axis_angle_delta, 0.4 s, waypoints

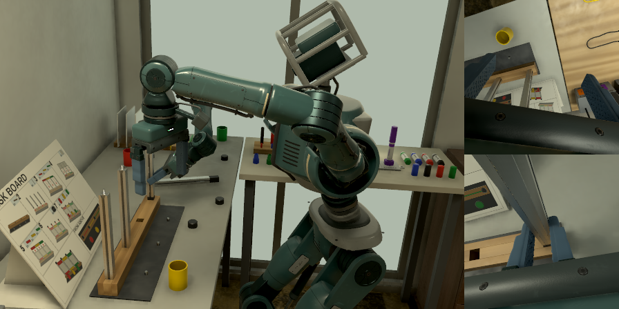R 500 -181 113, 76 -21 -62, -27 -96 0, 20. L 497 355 360, 0 0 -100, 70 71 0, 110. Base. Camera 538 1233 763, -19 -91 -37, -98 19 3

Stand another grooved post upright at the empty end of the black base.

right position: 0.0 0.0 -1.0; rotation: -0.41 -0.82 -0.39 0.1; gripper: 0.0
left position: 0.0 0.0 0.0
base: 0.0 0.0 0.0
